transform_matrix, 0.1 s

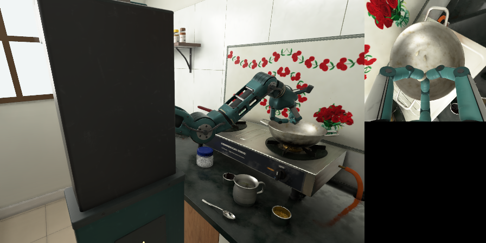R -157 -669 272, -18 -50 -85, -9 87 -49, 8, tips 0 -12 135, 10 6 135, -11 6 135. Base. Camera -476 120 503, 76 -57 -30, -60 -80 0
matrix: -0.980 -0.088 -0.176 -0.157 0.011 0.867 -0.498 -0.669 0.197 -0.490 -0.849 0.272; gripper: 0.008; thumb: 0.000 -0.012 0.135; index: 0.010 0.006 0.135; middle: -0.011 0.006 0.135
base: 0.000 0.000 0.000

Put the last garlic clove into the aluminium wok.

matrix: -0.989 0.011 -0.145 -0.167 0.070 0.909 -0.412 -0.686 0.128 -0.417 -0.900 0.249; gripper: 0.000; thumb: 0.000 -0.008 0.133; index: 0.010 0.001 0.134; middle: -0.006 0.001 0.130
